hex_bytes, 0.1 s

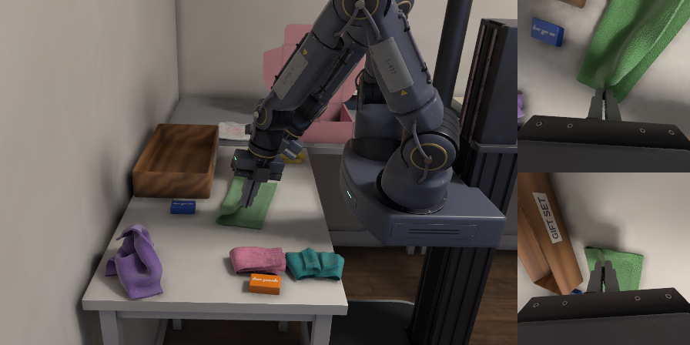R 26 542 1204, -54 84 4, 83 55 -11, 3. L -10 535 993, -24 97 5, 94 21 27, 4. Base. Camera 1371, 1 42 91, 100 -3 0

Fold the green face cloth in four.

80384080C82F81C82EF2D7E18258317D081A766FFF800800800
